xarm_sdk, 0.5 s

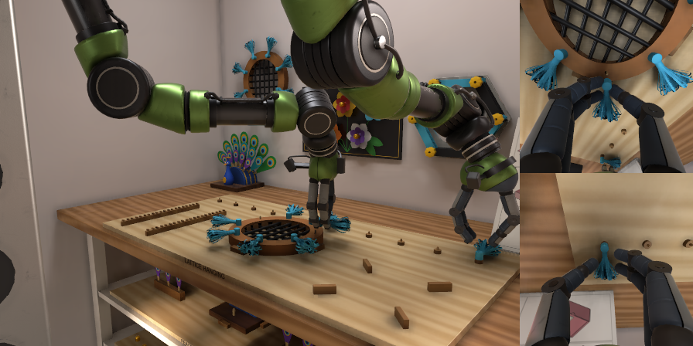R 619 -315 801, 0 3 -100, -8 100 3, 22, tips 0 -20 146, 12 19 147, -12 19 147. L 503 -45 805, -3 -1 -100, 95 31 -3, 5, tips 0 11 145, 12 -12 147, -12 -11 146. Base. Camera -181 -543 1048, 70 70 -17, 70 -71 -2
right.set_servo_cartesian([618.8, -315.3, 800.8, 178.3, -0.1, -175.6])
right.set_gripper_position(150)
right.move_thumb(0.0, -20.2, 145.9)
right.move_index(11.5, 19.3, 146.9)
right.move_middle(-11.5, 19.1, 146.8)
left.set_servo_cartesian([503.2, -44.8, 804.7, -178.0, -0.1, 108.3])
left.set_gripper_position(37)
left.move_thumb(0.0, 11.3, 145.4)
left.move_index(11.5, -11.5, 146.6)
left.move_middle(-11.5, -11.0, 146.2)
base.move(0.0, 0.0, 0.0)

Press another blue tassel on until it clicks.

right.set_servo_cartesian([617.1, -316.2, 776.9, 178.2, -0.2, -177.7])
right.set_gripper_position(154)
right.move_index(11.5, 18.5, 146.9)
right.move_middle(-11.5, 19.2, 146.8)
left.set_servo_cartesian([498.8, -37.5, 798.3, -178.0, -0.1, 109.4])
left.set_gripper_position(0)
left.move_thumb(0.0, 1.0, 141.1)
left.move_index(11.5, -1.2, 142.1)
left.move_middle(-11.5, -5.1, 143.8)
base.move(0.1, 0.0, 0.0)
